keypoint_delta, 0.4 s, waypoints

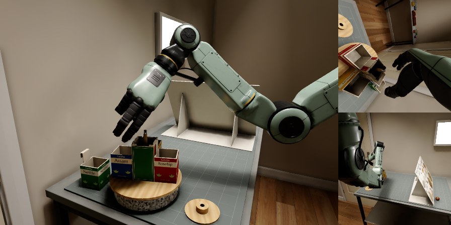R -100 170 516, -56 79 25, -22 15 -96, 76, tips 19 9 149, 31 104 150, 8 104 150, -14 49 80. Base. Camera 375, 0 26 97, 100 0 0

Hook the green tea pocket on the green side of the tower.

R386477504546508521535527518t500500500i500500500m500500500r500500500 B500500500
